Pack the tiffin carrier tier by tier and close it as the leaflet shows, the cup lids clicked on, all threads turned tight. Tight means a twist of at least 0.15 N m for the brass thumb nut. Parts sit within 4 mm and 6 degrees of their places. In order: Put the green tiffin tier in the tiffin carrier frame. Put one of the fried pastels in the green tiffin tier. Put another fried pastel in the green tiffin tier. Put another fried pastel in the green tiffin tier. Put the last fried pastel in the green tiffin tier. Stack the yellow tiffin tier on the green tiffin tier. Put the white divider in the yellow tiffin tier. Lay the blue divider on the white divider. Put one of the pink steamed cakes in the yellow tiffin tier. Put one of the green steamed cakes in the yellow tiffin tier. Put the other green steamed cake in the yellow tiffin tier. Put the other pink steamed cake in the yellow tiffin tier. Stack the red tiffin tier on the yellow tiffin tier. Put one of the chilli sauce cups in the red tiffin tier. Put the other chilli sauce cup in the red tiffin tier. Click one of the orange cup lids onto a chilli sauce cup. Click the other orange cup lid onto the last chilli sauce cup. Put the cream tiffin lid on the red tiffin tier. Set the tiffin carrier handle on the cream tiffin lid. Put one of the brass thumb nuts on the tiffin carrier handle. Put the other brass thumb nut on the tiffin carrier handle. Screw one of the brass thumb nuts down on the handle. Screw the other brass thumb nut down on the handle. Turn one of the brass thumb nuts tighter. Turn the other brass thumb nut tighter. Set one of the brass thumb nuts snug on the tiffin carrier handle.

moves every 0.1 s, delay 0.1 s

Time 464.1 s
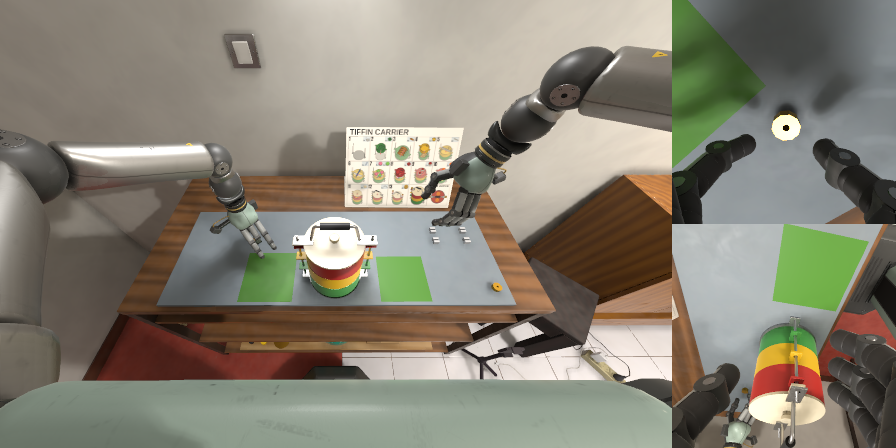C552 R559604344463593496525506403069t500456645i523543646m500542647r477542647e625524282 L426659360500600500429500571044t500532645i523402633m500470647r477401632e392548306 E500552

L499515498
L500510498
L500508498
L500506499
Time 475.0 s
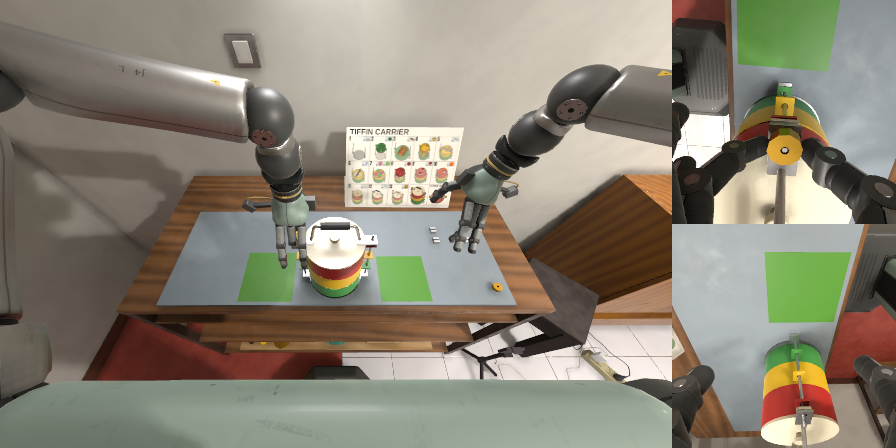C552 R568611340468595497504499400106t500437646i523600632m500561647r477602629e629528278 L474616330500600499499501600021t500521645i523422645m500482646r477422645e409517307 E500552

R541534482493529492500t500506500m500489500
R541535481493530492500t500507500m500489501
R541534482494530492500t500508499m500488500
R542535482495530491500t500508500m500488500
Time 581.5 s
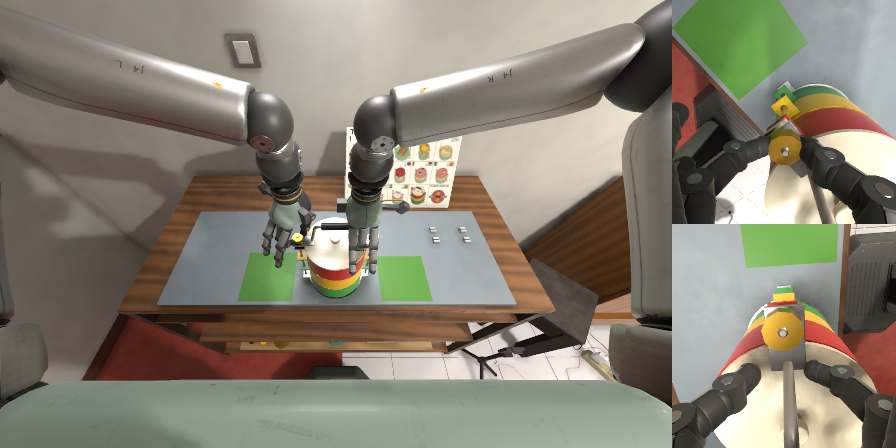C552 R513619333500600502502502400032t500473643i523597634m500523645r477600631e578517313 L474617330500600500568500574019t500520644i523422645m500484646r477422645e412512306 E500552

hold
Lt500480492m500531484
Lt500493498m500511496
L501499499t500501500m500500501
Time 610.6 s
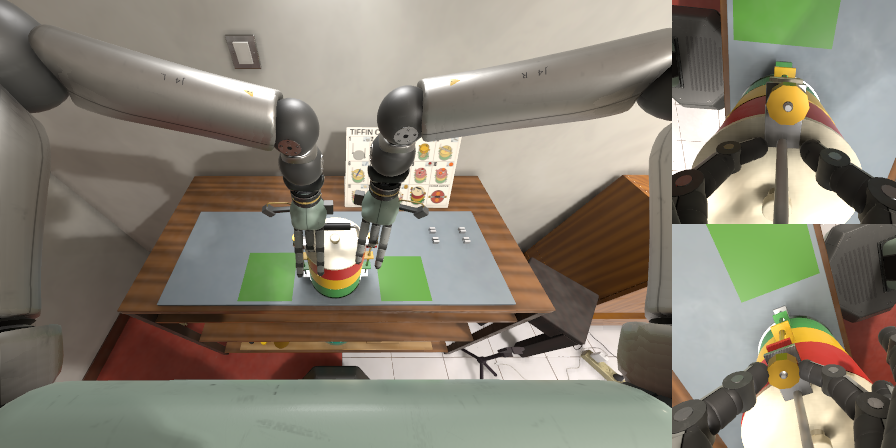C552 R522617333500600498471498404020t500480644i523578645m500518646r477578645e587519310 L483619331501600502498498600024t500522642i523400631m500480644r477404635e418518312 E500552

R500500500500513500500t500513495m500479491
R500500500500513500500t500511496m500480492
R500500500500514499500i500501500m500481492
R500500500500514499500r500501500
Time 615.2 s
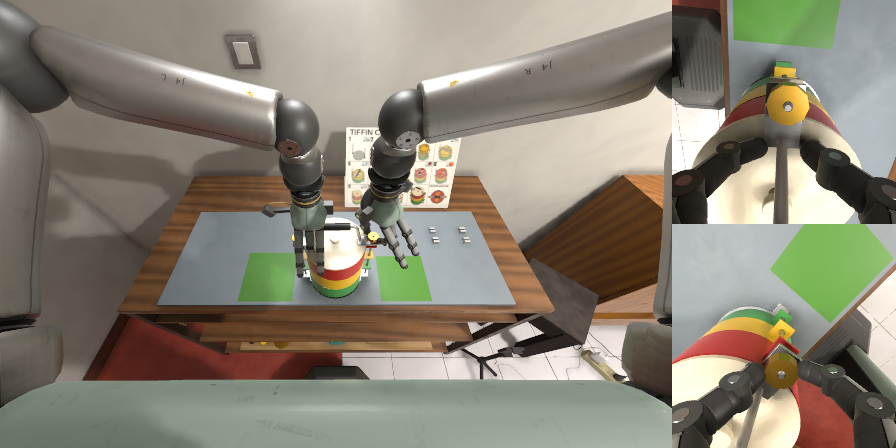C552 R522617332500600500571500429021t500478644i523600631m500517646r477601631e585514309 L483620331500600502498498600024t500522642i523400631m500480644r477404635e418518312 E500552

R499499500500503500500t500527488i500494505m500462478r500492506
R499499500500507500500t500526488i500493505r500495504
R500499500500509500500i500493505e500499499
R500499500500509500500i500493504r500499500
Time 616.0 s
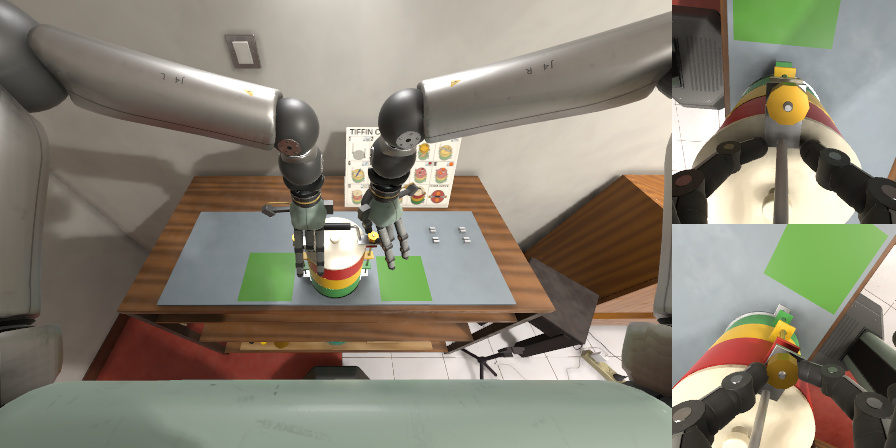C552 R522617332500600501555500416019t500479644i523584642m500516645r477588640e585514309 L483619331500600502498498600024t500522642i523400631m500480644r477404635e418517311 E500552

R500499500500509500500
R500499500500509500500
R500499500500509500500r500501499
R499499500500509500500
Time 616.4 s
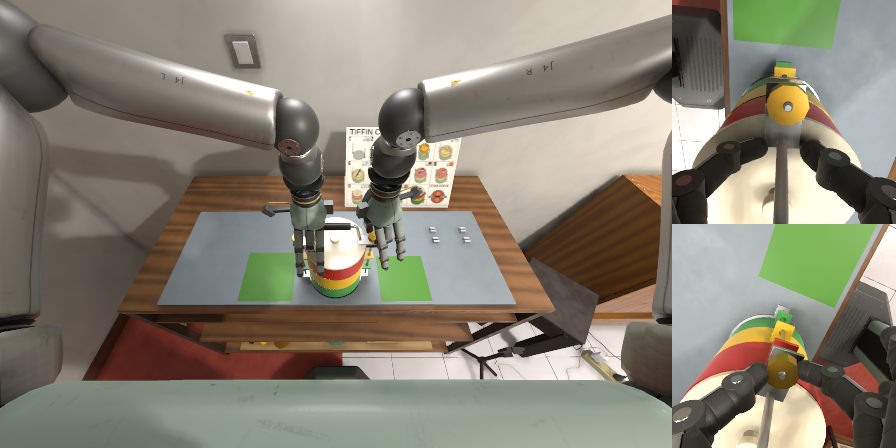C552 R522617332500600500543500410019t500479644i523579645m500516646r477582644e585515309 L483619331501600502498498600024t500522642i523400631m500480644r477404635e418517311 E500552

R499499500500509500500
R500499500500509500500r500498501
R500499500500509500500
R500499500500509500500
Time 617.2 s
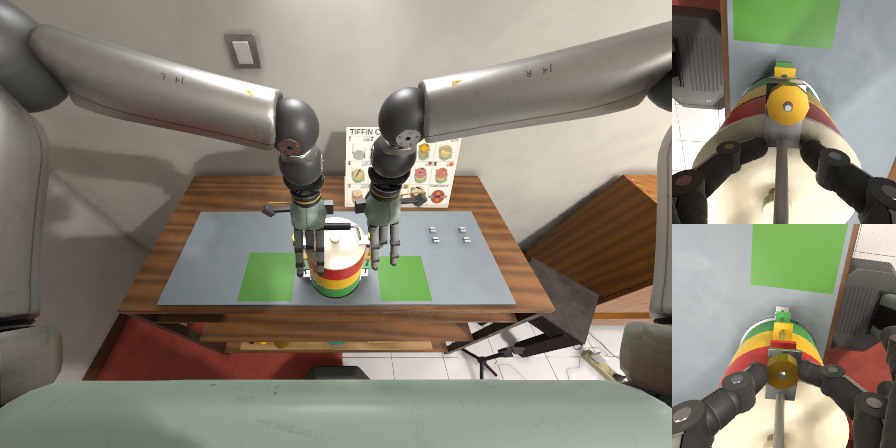C552 R522617332500600500518500402019t500480644i523579645m500516646r477582644e586517310 L483619331501600502498498600024t500522642i523400631m500480644r477404635e418517311 E500552

R500499500500509500500
R500499500500509500500e499498500
R499499500500509500500
R500499500501508500500
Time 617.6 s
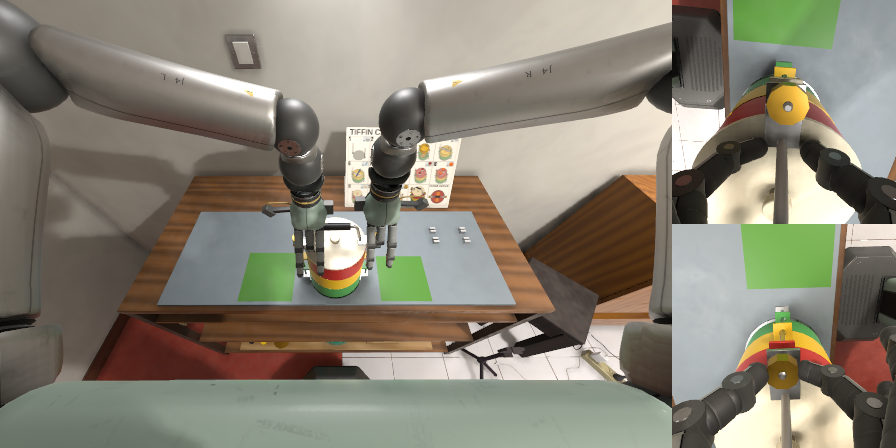C552 R522617332500600500504500400019t500480644i523579645m500516646r477582644e586517310 L483620331501600502498498600024t500522642i523400631m500480644r477404635e418518311 E500552

R500499500500508500500
R500499500500509500500
R500499500500509500500
R500499500500509500500
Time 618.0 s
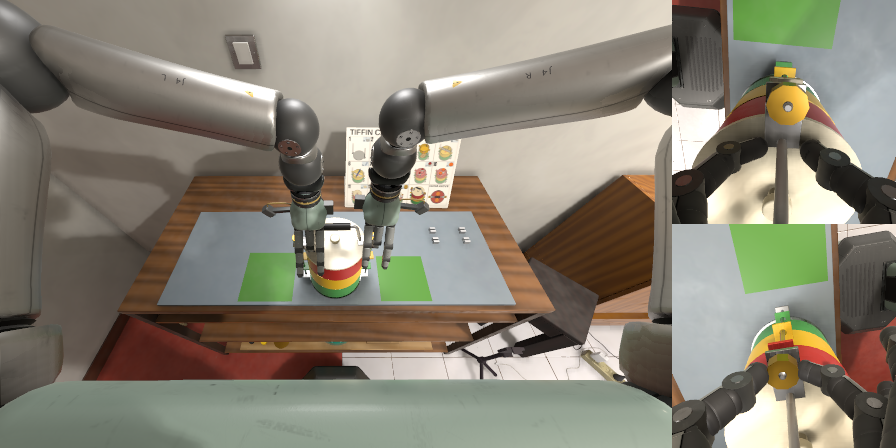C552 R522617332500600500491500400019t500480644i523579645m500516646r477582644e587518310 L483620331501600502498498600024t500522642i523400631m500480644r477404635e418518312 E500552

R500499500500509500500
R500499500500509500500
R500499500500509500500
R500499500500509499500
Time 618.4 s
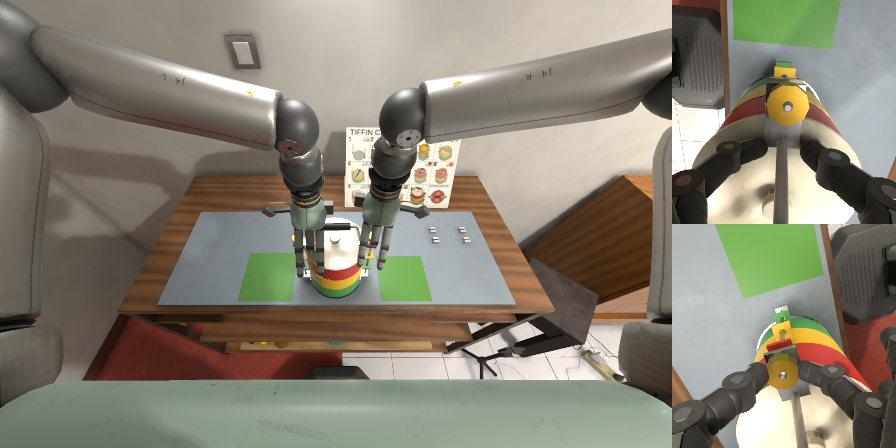C552 R522617332500600500478500402019t500480644i523579645m500517646r477582644e587518310 L483620331501600502498498600024t500522642i523400631m500480644r477404635e418518312 E500552

R500499500500509499500
R500499500500509500500
R500499500500509500500
R500499500501509500500
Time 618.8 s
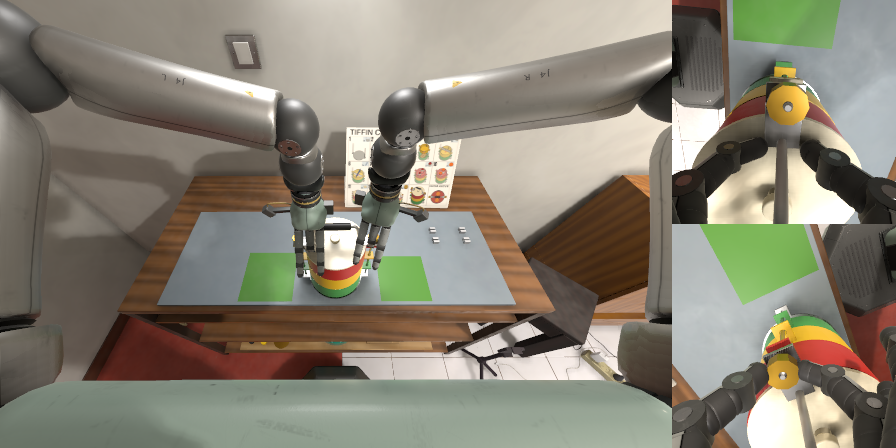C552 R522617332500600500465500406019t500480644i523579645m500517646r477582644e587519310 L484620331501600502498498600024t500522642i523400631m500480644r477404635e418518312 E500552

R500499500501509500500
R500499500500509500500
R500499500500509500500
R500499500500509500500
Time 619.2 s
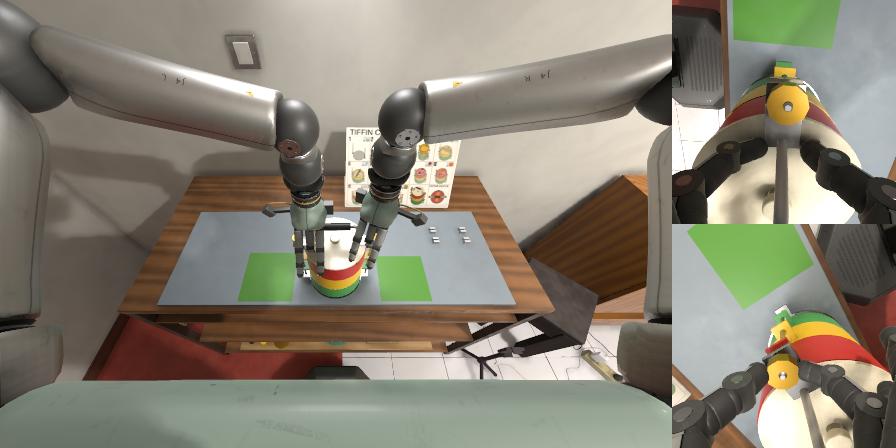C552 R522617332500600500453500412019t500480644i523579645m500517646r477582644e588520311 L483620331501600502498498600024t500522642i523400631m500480644r477404635e418518312 E500552

R500499500500508500500
R500499500500508500500
R500499500500509500500e497499500
R500499500500509500500
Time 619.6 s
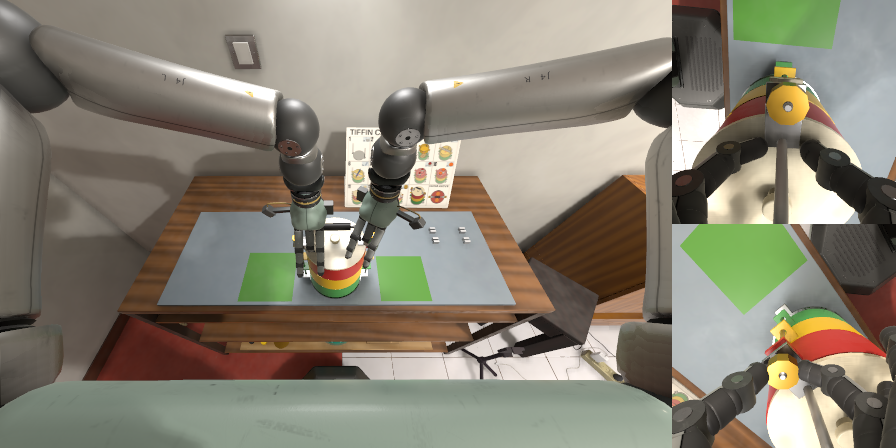C552 R522617332500600500442500419019t500480644i523579645m500517646r477582644e588521311 L483620331501600502498498600024t500522642i523400631m500480644r477404635e418518312 E500552

R500499500500509500500
R500499500500509500500
hold
hold
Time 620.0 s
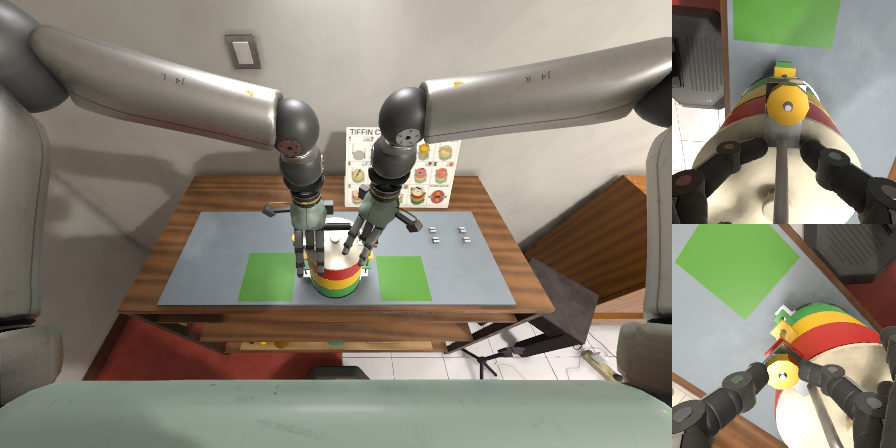C552 R522617332500600500432500427019t500480644i523579645m500517646r477582644e588521311 L483619331501600502498498600024t500522642i523400631m500480644r477404635e418518312 E500552

hold
Rt500513495m500479491
Rt500501500m500499500
Rt500499500m500501500
hold
Rt500499499m500499499
Rt500499500m500500499
Rt500497500m500502500
Rt500497500m500502500
hold
Ri500509495m500503500r500508495
R500500500500499500500i500514492r500512492
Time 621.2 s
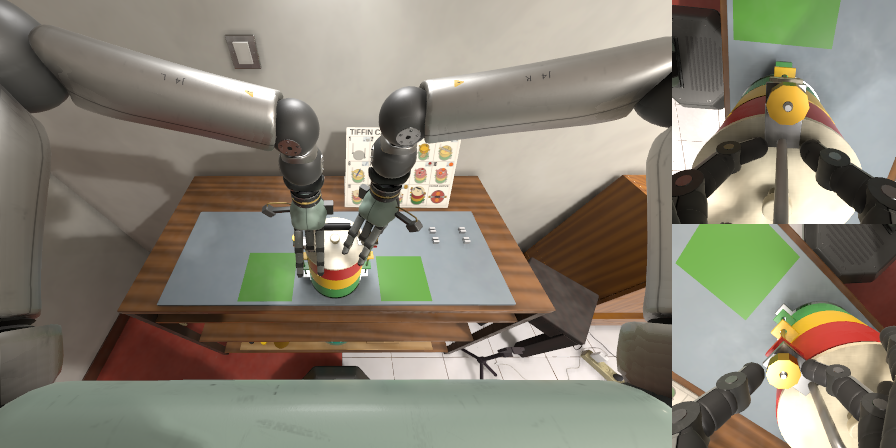C552 R522617332500600500432500427029t500475644i523579645m500521646r477582644e588521311 L483619331500600502498498600024t500522642i523400631m500480644r477404635e418518312 E500552

R500500500500496500500t500499501i500518489r500513492
R500500500500489500500i500513491r500513491
R500499500500479500500i500510492r500510492
R499499500500467500500m500501500
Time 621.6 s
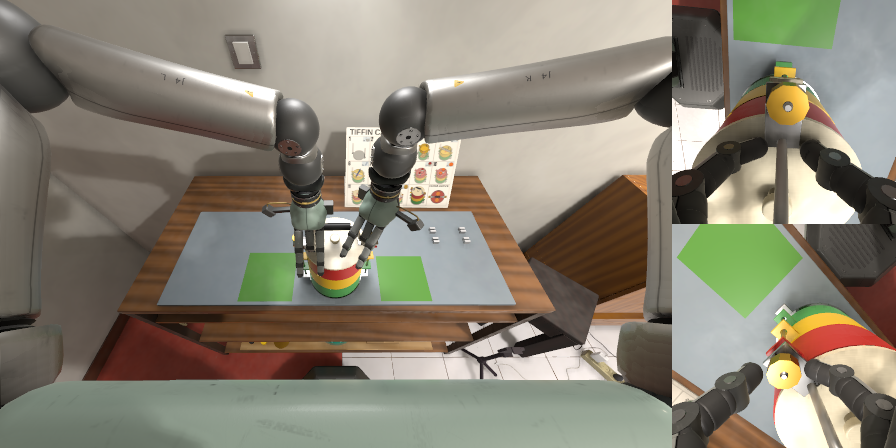C552 R522617333500600500438500421032t500474644i523596635m500524646r477596635e588520311 L483619331500600502498498600024t500522642i523400631m500480644r477404635e418518312 E500552

R499500500500456500500i500507494r500503497e495491498
R500500500501449500500i500507494r500504496
R500500499501447500500i500504496r500504496
R499500499500447500500i500502498
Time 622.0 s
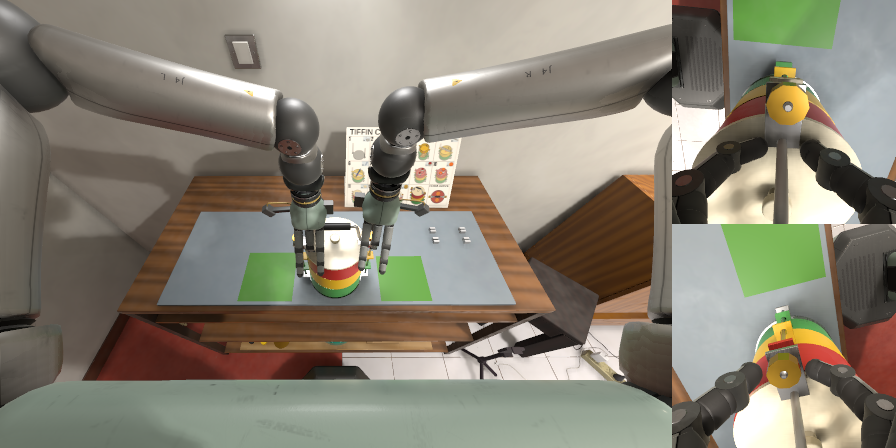C552 R522616333500600500494500400033t500474645i523601631m500524646r477599633e587517310 L483619331501600502498498600024t500522642i523400631m500480644r477404635e418517311 E500552

R500500500500448500500e495491498
R500499501500459501500
R500499500500480500500
R500500499500495500500r500504496
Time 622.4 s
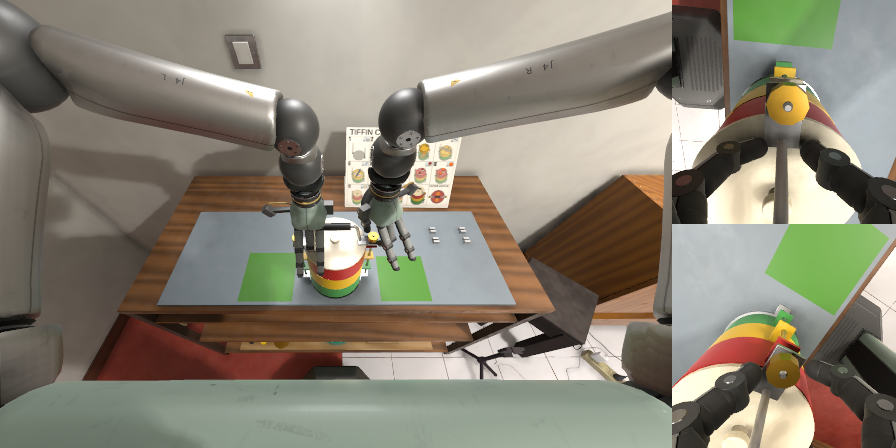C552 R522617333500600500562500422033t500474645i523602629m500524646r477598633e585514309 L483620331501600502498498600024t500522642i523400631m500480644r477404635e418518311 E500552

hold
R499500500
Rt500503500m500497500
Rt500505500m500496500
Rm500496500
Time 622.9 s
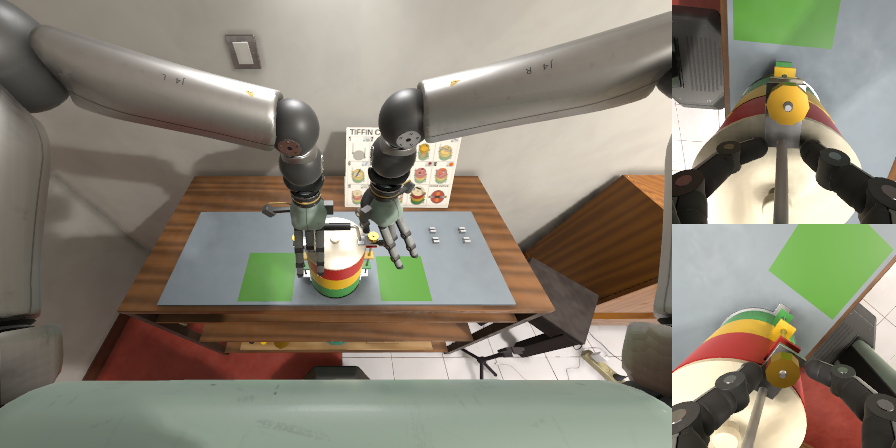C552 R522617333500600500566500425032t500474645i523603629m500524646r477598633e585514309 L483620331500600502498498600024t500522642i523400631m500480644r477404635e418518312 E500552

Rt500505500m500496500
Rt500499500m500496500
Rt500499500m500496500
Rt500510496i500498502m500486495r500503497
Rt500522492i500494505m500472487r500501500
Rt500529486m500462478r500497502
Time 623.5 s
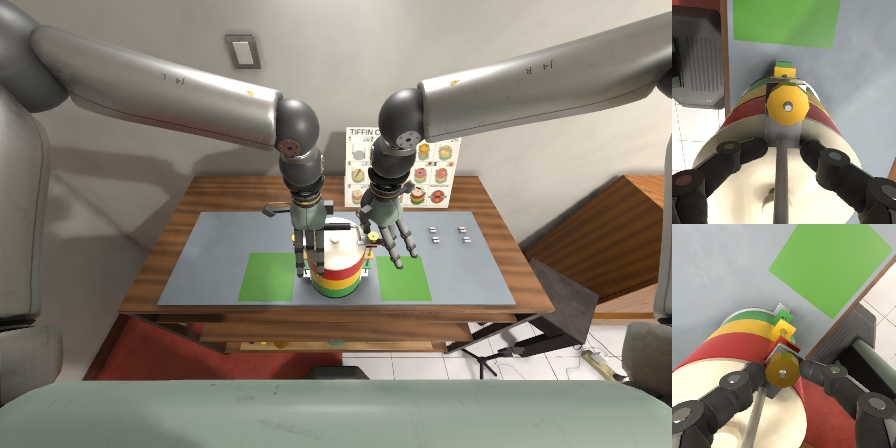C552 R522617333500600500566500424024t500477645i523602629m500518646r477598633e585514309 L483620331500600502498498600024t500522642i523400631m500480644r477404635e418518312 E500552

Rt500528487i500494505r500495504
R500499500500502500500t500528487i500494505m500462478r500494505
R500499499500506500500i500494505r500493505
R500499499500509500500t500527487i500493505r500495503
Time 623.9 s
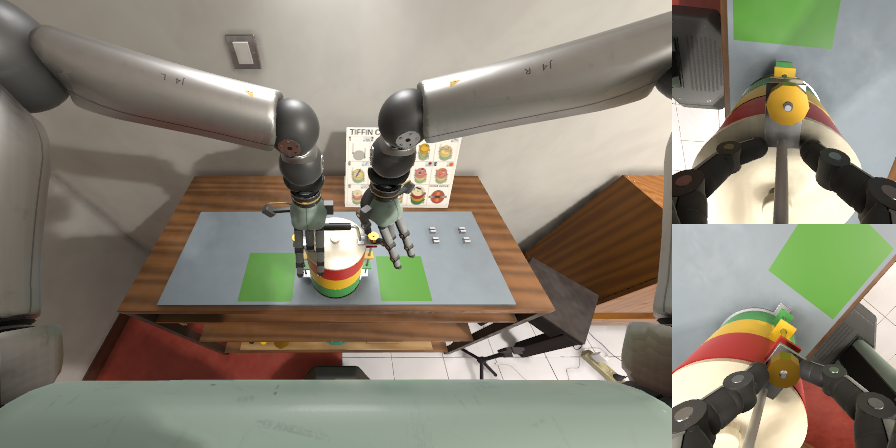C552 R522617333500600500565500424020t500480644i523596635m500518646r477594637e585514309 L484619331501600502498498600024t500522642i523400631m500480644r477404635e418518311 E500552

R500499499500509500500
R500499500500509500500r500496502
R500499500500509500500i500498501r500495503
R500499499500509500500i500497501r500494503
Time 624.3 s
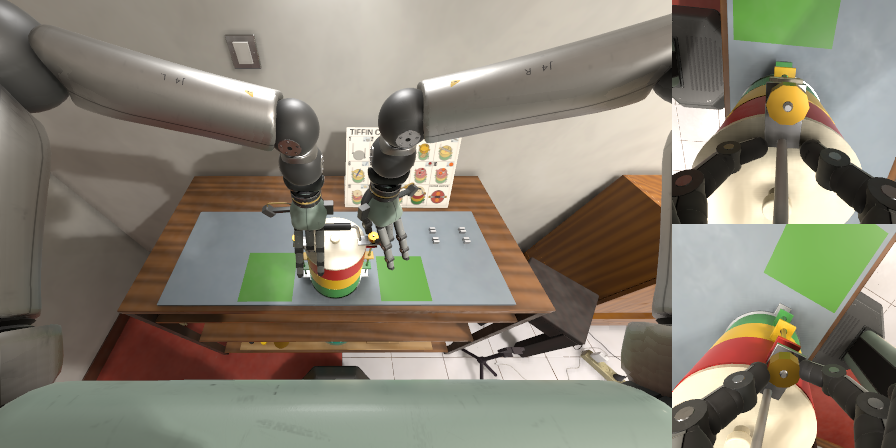C552 R522617333500600500554500416019t500481644i523589640m500518646r477588640e585515309 L483619331501600502498498600024t500522642i523400631m500480644r477404635e418518311 E500552

R500499499500509500500
R500499500500510500500i500496502r500496502
R500499500500510500500i500494503r500496502
R500499499500509500500e499499500
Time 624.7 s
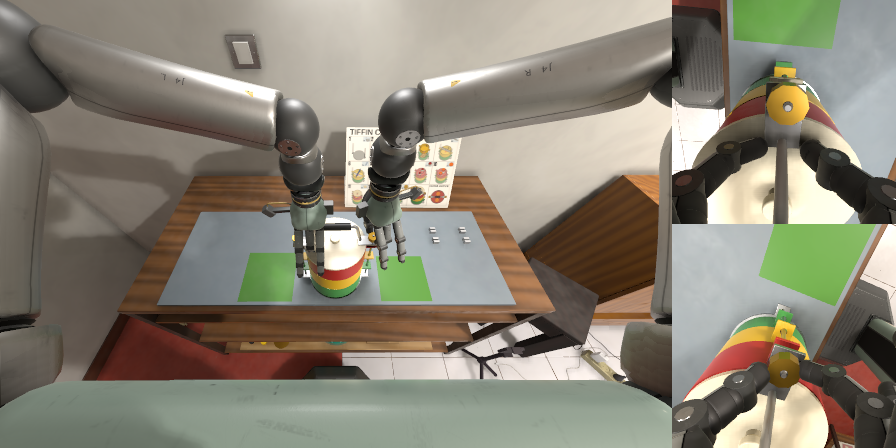C552 R522617333500600500542500409019t500481644i523585641m500518646r477582643e586516309 L483620331501600501498499600024t500522642i523400631m500480644r477404635e418518311 E500552

R500499499500509500500
R500499499500509500500i500496502r500498501
R500499500500509500500
R500499500500509500500
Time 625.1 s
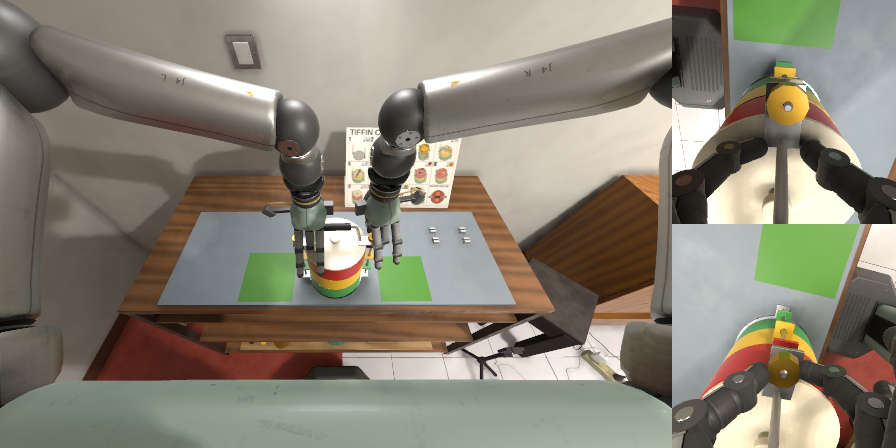C552 R522617333500600500529500404019t500481644i523580644m500517646r477579645e586516309 L484620331501600501498499600024t500522642i523400631m500480644r477404635e418518311 E500552

R500499499500510500500
R500499499500510500500
R500499500500509500500
R500499500500509500500
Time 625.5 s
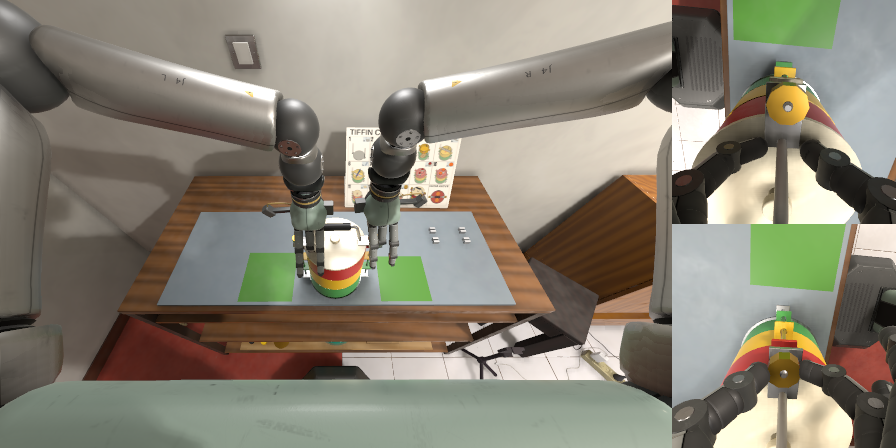C552 R522617333500600500515500401019t500481644i523578645m500517646r477578645e586517309 L483620331501600501498499600024t500522642i523400631m500480644r477404635e418518311 E500552

R500499499500509499500
R500499500500509499500
R500499500500510500500
R500499500501510500500
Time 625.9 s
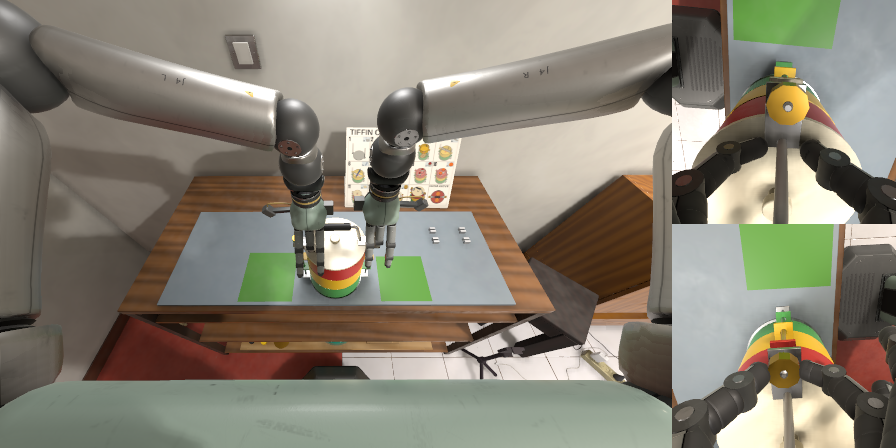C552 R522617333500600500502500400019t500481644i523578645m500518646r477578645e586518310 L484620331501600501499499600024t500522642i523400631m500480644r477404635e418518311 E500552

R500499500501509500500
R500499500500509500500
R500499500500509500500
R500499500500509500500
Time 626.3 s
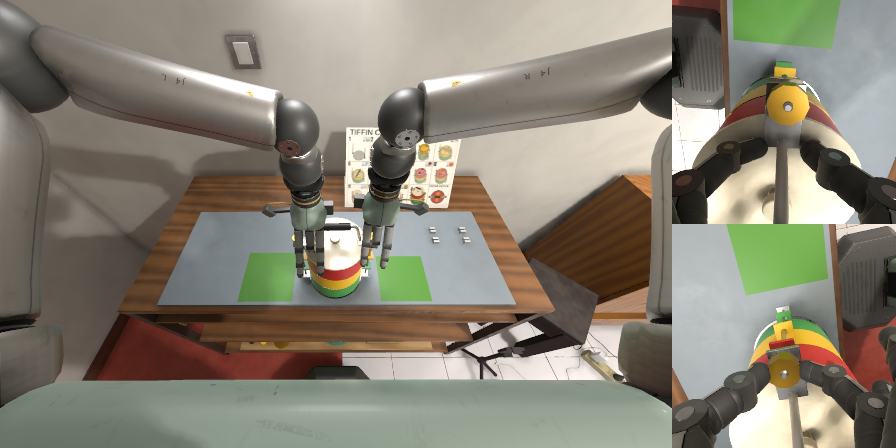C552 R522617333500600500487500401019t500481644i523578645m500518646r477578645e587518310 L483620331501600502499498600024t500522642i523400631m500480644r477404635e418518312 E500552

R500499499500509500500e500498499
R500499499500509500500
R500499500500509500500
R500499500500510500500
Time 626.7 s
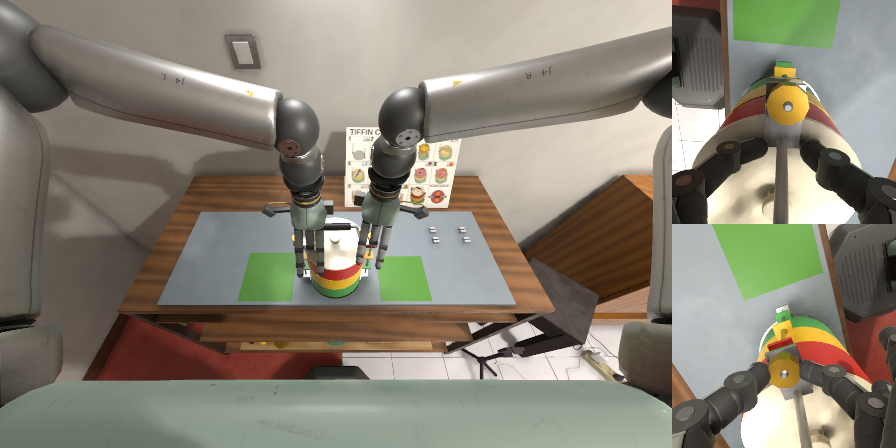C552 R522617333500600500474500403019t500481644i523578645m500518646r477578645e587518310 L483619331501600502499499600024t500522642i523400631m500480644r477404635e418518311 E500552

R500499500500510500500
R500499500500509500500
R500499500500509500500
R500499500500509500500
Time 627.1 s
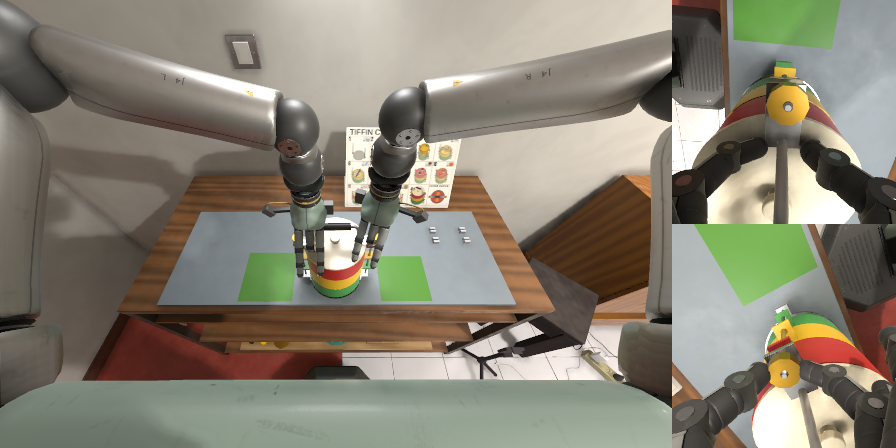C552 R522617333500600500461500408019t500481644i523578645m500518646r477578645e587519310 L483619331501600502499498600024t500522642i523400631m500480644r477404635e418518311 E500552

R500499500500509500500
R500499500500510499500
R500499500500510499500
R500499500500509500500
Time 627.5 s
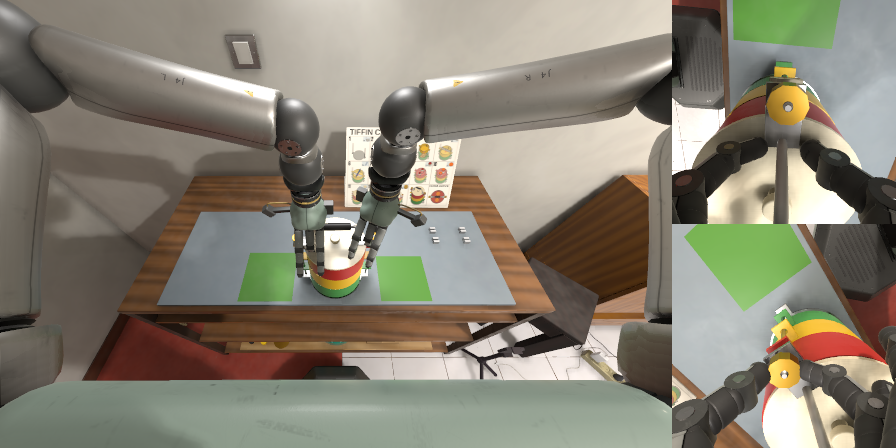C552 R522617333500600500448500415019t500481644i523578645m500518646r477578645e587520311 L483619331501600502498498600024t500522642i523400631m500480644r477404635e418518311 E500552

R500499500500509500500
R500499499500509500500
R500499500500509500500
R500499500500508500500
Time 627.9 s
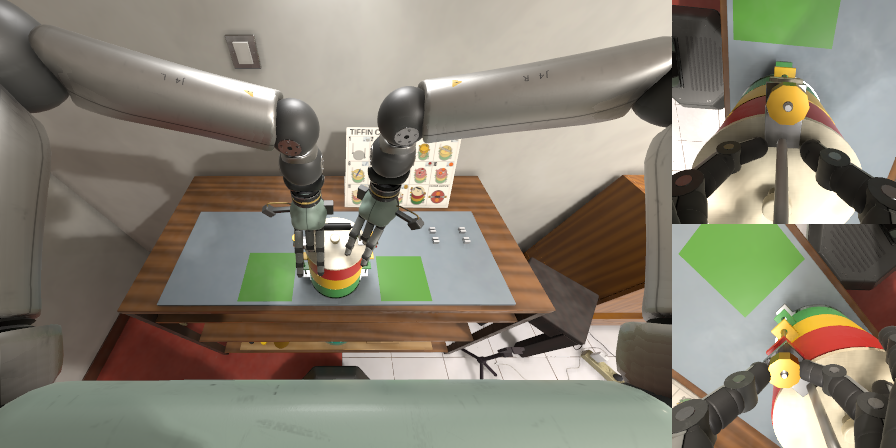C552 R522617333500600500437500422019t500481644i523578645m500518646r477578645e588521311 L483619331501600502498498600024t500522642i523400631m500480644r477404635e418518311 E500552

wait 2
Rt500520492m500469485
Rt500507498m500489496
Rt500499500m500500501
Rm500501500
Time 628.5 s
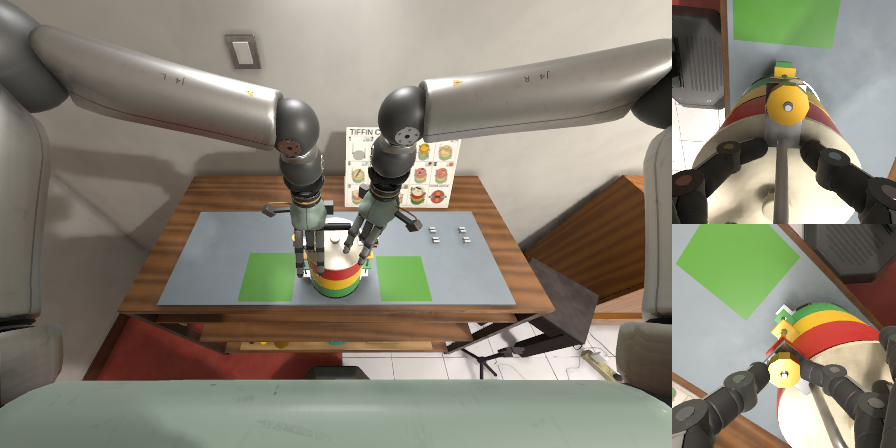C552 R522617333500600500432500427022t500480645i523578645m500519647r477578645e588521311 L483619331501600502498498600024t500522642i523400631m500480644r477404635e418518311 E500552

Rt500499500
Rm500500499
Rt500497499m500501499
Rt500496499m500503499
hold
Rt500498500i500503499m500502500r500503499
Rt500499501i500514492r500514492
R499500499500497500500t500499501i500518489m500501501r500514492
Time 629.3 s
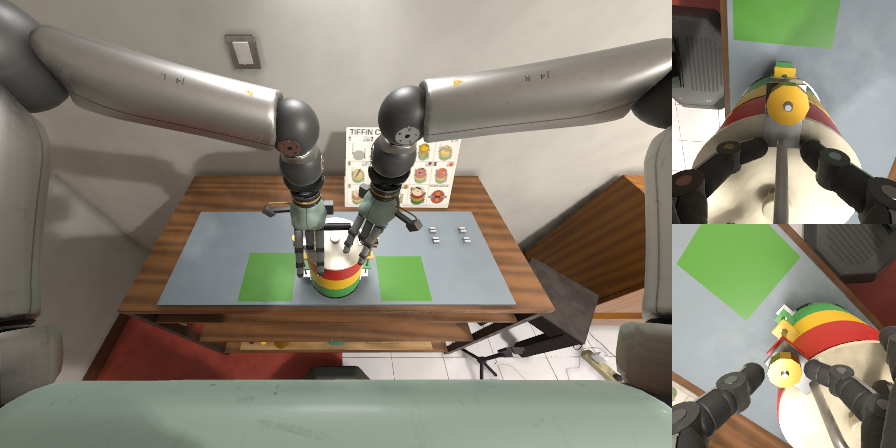C552 R522617333500600500432500427030t500476644i523578645m500523646r477579645e588521311 L483619331501600502498498600024t500522642i523400631m500480644r477404635e418518311 E500552

R499500499500492500500t500499501i500517489r500513492
R500500500500483500500i500512491r500512491e498495499
R500499500500473500500i500508494r500510492
R500499500501462500500r500508494
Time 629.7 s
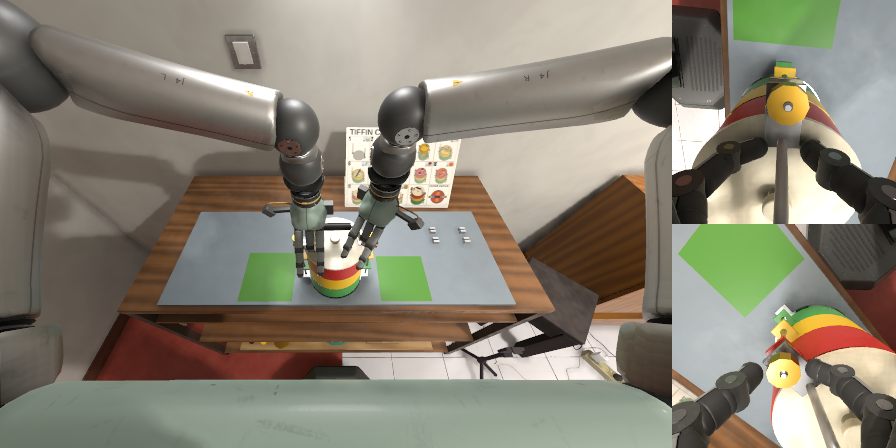C552 R522617333500600500442500419033t500474645i523598634m500524647r477594636e587520311 L483620331500600502498498600024t500522642i523400631m500480644r477404635e418518311 E500552

R499500499501454500500
R499500499500450500500i500501499e496492498
R500500499500449500500
R500500500500448501500r500502498e496491497
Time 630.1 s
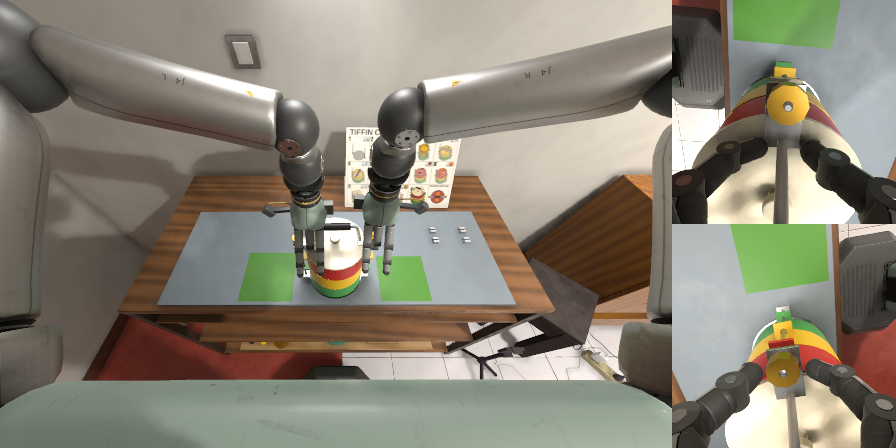C552 R522617332500600500502500400033t500474645i523602630m500524647r477601631e586517310 L483619331500600502498498600024t500522642i523400631m500480644r477404635e418518312 E500552

R500500500500452500500
R500499500500470500500
R500500499500490500500
hold
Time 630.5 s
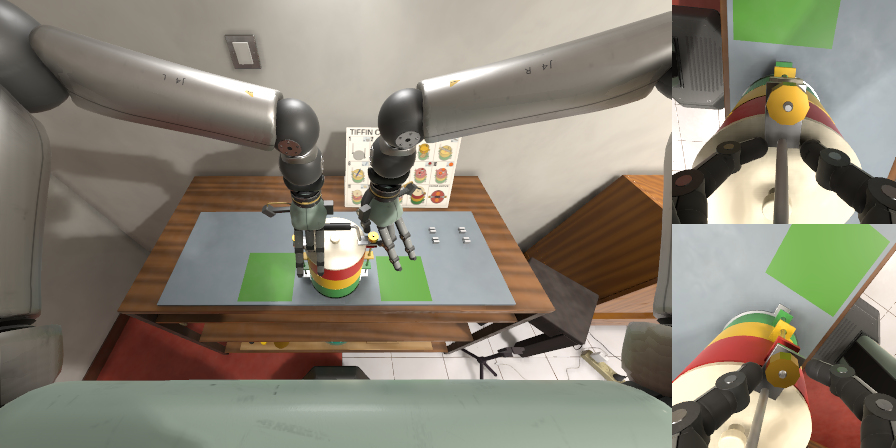C552 R522617333500600500562500421033t500474645i523602630m500524647r477601631e585514309 L483620331501600502498498600024t500522642i523400631m500480644r477404635e418518312 E500552

R499500500500500500500
hold
Rt500502500m500498500r500502498
Rt500505500m500495500
Rm500495500
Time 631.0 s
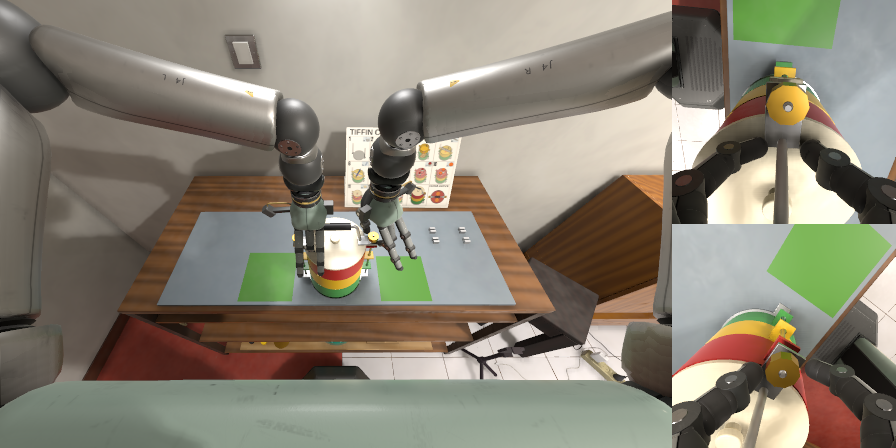C552 R522617333500600500563500422031t500475645i523602630m500524647r477601631e585514309 L483620331501600502498498600024t500522642i523400631m500480644r477404635e418518311 E500552

Rt500505500m500495500
Rt500499500m500495500
Rt500501499m500498499
Rt500512496i500497502m500483493r500501499
Rt500523491i500494505m500470485r500498502
Rt500529486i500494505m500461477r500495504
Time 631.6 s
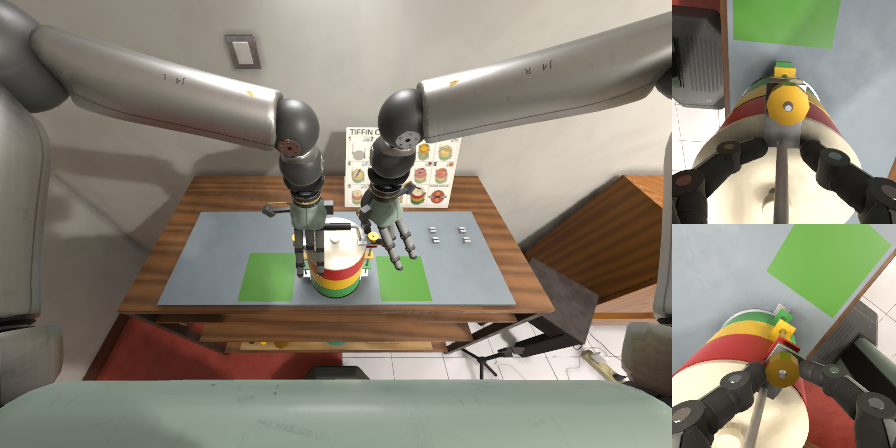C552 R522617332500600500563500422022t500478645i523600631m500518646r477600632e585514309 L483620331501600502498498600024t500522642i523400631m500480644r477404635e418518312 E500552

R500499500500504500500i500494505r500493505
R500499500500507500500i500494505r500493505
R500499500500509500500t500527487i500493505r500493505
R500499499500509500500i500493504r500493504
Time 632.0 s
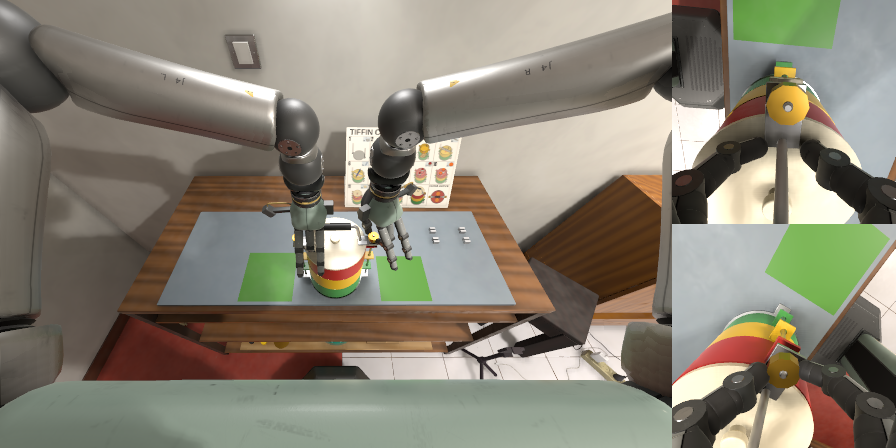C552 R522617333500600500557500418020t500480644i523594637m500517646r477592637e585514309 L484619331501600502498498600024t500522642i523400631m500480644r477404635e418518311 E500552

R500499499500509500500i500494504r500493504
R500499499500509500500i500494504r500495503
R500499500500509500500i500493504r500494503
R500499500500509500500i500497502
